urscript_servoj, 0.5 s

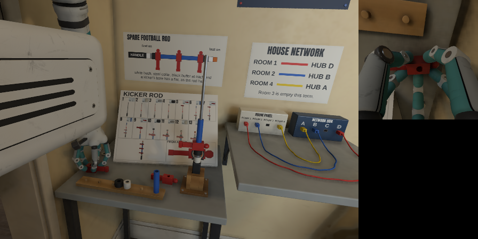R joints -26 68 89 8 25 -31, 530 247 26, -5 4 -100, 65 76 0, 31, tips 0 -26 147, 25 -8 147, 15 22 147, -10 14 147, -25 -7 148. Torso joints 813. Base. Camera 15 -215 422, 92 25 -31, 28 -96 5
servoj([-0.4531, 1.1888, 1.5516, 0.1472, 0.4341, -0.5399])
rq_move(206)
set_thumb([0.000, -0.026, 0.147])
set_index([0.025, -0.008, 0.147])
set_middle([0.015, 0.022, 0.147])
set_ring([-0.010, 0.014, 0.147])
set_little([-0.025, -0.007, 0.148])
set_torso([0.813])
set_base([0.000, 0.000, 0.0000])

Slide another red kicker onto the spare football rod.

servoj([-0.4491, 1.1099, 1.6076, 0.1253, 0.4556, -0.4527])
rq_move(235)
set_thumb([0.000, -0.023, 0.146])
set_index([0.021, -0.007, 0.145])
set_middle([0.012, 0.018, 0.145])
set_ring([-0.004, 0.006, 0.144])
set_little([-0.020, -0.006, 0.145])
